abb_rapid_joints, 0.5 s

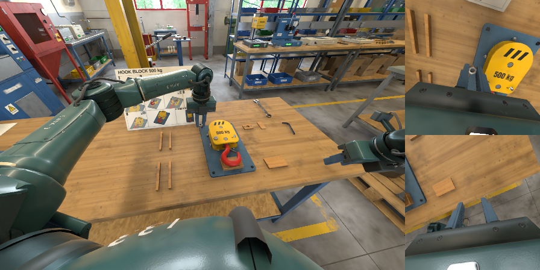R joints 65 75 -61 119 -105 77 31, 456 -321 993, 39 8 -92, 21 -98 1, 40. L joints 87 25 -85 72 -95 93 71, 561 146 969, 0 3 -100, 42 -91 -3, 16. Torso joints 406. Base. Head 14 43. Camera 109 21 1339, 71 18 -68, 25 -97 0
T_ROB_R: MoveAbsJ [65.0,75.1,-61.3,119.4,-105.5,76.8,31.0], vmax, fine, tool0;
T_ROB_R: g_MoveTo 39.9;
T_ROB_L: MoveAbsJ [86.8,25.3,-85.4,71.9,-95.2,93.2,71.0], vmax, fine, tool0;
T_ROB_L: g_MoveTo 16.2;
Set_torso [405.8];
Set_base [0.0,0.0,0.0];
Set_head [14.5,43.1];

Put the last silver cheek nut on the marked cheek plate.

T_ROB_L: MoveAbsJ [87.2,10.0,-84.5,60.6,-95.9,94.3,113.9], vmax, fine, tool0;
T_ROB_L: g_MoveTo 12.1;
Set_base [0.0,0.1,0.0];
